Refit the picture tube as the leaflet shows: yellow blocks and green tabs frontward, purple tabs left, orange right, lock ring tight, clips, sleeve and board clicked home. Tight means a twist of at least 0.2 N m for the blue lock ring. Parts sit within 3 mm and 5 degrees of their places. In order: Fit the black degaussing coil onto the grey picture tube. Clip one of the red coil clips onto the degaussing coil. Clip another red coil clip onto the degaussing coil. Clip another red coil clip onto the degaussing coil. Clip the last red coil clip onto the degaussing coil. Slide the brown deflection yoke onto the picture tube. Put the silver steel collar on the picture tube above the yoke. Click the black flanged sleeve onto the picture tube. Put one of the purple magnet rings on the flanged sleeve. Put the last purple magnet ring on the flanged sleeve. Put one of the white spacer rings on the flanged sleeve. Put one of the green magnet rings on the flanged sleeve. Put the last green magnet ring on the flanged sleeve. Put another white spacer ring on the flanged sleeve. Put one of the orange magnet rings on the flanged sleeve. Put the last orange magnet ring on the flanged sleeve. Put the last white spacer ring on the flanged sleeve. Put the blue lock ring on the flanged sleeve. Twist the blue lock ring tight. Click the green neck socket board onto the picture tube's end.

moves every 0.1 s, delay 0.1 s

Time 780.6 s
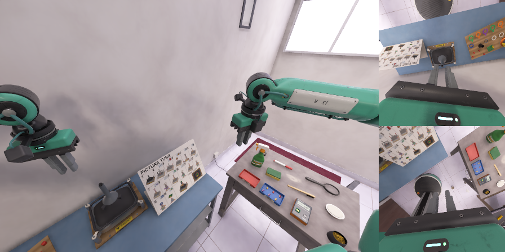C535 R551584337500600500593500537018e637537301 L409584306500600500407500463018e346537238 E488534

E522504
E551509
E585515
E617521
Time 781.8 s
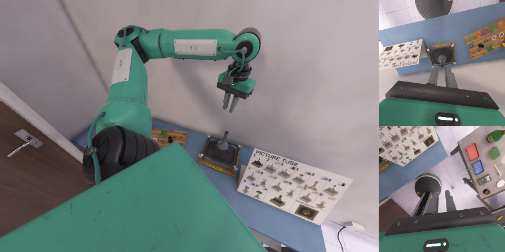C547 R625579223500600500570500428018e625532130 L543579343500600500430500572018e456531376 E556546

hold
hold
hold
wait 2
R499494499 L499493499
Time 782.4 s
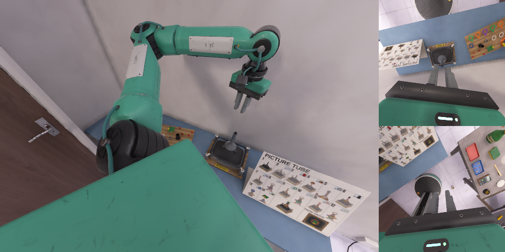C547 R624578217500600500566500425018e620532124 L549579340500600500434500575018e464531378 E559547

R499489499 L498488500
L496491504500499500500
R498498498 L494501510501498499508
R498505498 L491517517501496499500
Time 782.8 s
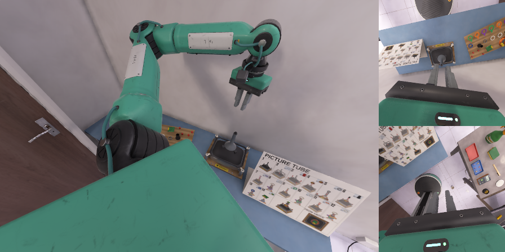C547 R624576217500600500566500425018e620531124 L548576342500600500434500575021e463531378 E559547

R498509498 L487530522501495499500
R499507499 L485540526501494499500
L484543529501494499500e474523500
L483545530501494499500e474521498
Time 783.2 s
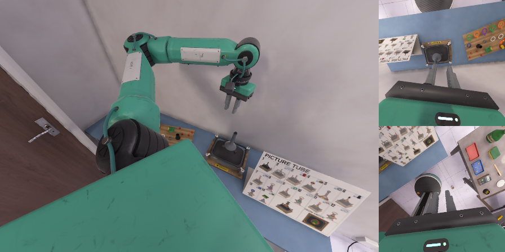C547 R624579216500600500566500425018e620532123 L543589351501600501428500570026e455539378 E559547

L483545530502493498500e474521497
L483545529502493498500e478520496
L484545529502493499500
L484545530502494499500
